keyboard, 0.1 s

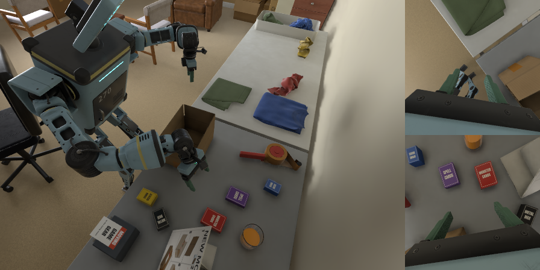R 10 744 373, 32 92 -21, -54 0 -84, 95. L -49 673 973, 1 100 0, 25 -1 -97, 57. Base. Camera 905, 2 78 63, 100 -3 0

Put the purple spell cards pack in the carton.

B 15 -6 1.0
